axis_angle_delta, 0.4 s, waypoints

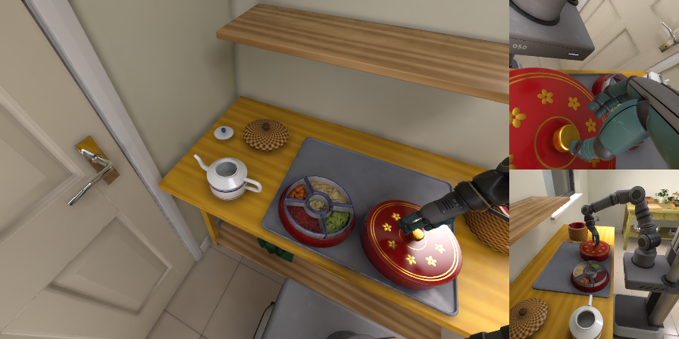R 386 -51 926, 0 0 -100, -53 85 0, 43, tips 12 12 105, 18 67 105, 3 67 105. Base. Camera 7 192 1439, 56 28 -78, 45 -89 0

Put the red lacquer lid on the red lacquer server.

position: 0.5 -1.6 -0.2; rotation: -0.03 0.26 -0.97 2.4; gripper: 4.3; thumb: 0.0 0.0 0.0; index: 0.0 0.0 0.0; middle: 0.0 0.0 0.0
base: 0.0 0.0 0.0
